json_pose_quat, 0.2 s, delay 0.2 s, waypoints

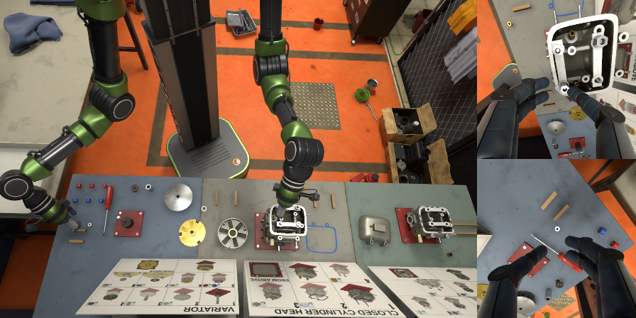R 325 -619 130, 0 0 -100, -94 -33 0, 25, tips 0 -22 145, 12 20 147, -12 20 147. L 626 1 253, 0 0 -100, 70 -72 0, 25, tips 0 24 147, 12 -18 146, -12 -18 146. Base. Camera 740 -253 1080, -34 23 -91, 48 88 4
{"right": {"position": [0.325, -0.619, 0.130], "rotation": [0.001, -0.815, 0.579, 0.000], "gripper": 0.025, "thumb": [0.000, -0.022, 0.145], "index": [0.012, 0.020, 0.147], "middle": [-0.012, 0.020, 0.147]}, "left": {"position": [0.626, 0.001, 0.253], "rotation": [0.000, 0.927, 0.376, 0.002], "gripper": 0.025, "thumb": [0.000, 0.024, 0.147], "index": [0.012, -0.018, 0.146], "middle": [-0.012, -0.018, 0.146]}, "base": [0.000, 0.000, 0.000]}

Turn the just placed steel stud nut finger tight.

{"right": {"position": [0.324, -0.618, 0.131], "rotation": [0.000, -0.815, 0.580, -0.002], "thumb": [0.000, -0.022, 0.146], "index": [0.012, 0.021, 0.147], "middle": [-0.012, 0.021, 0.147]}, "left": {"position": [0.614, 0.005, 0.251], "rotation": [-0.001, 0.927, 0.376, -0.003], "gripper": 0.012, "thumb": [0.000, 0.016, 0.144], "middle": [-0.012, -0.018, 0.147]}}
